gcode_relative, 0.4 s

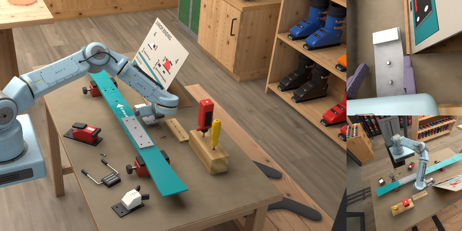R 677 121 21, -1 77 -64, 100 2 1, 72. Base. Camera 36 -1384 1069, 37 75 -55, 91 -41 5

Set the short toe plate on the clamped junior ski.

G91 G1 X0.2 Y-0.4 Z-0.3 A0.0 B0.0 C0.0 S33.2
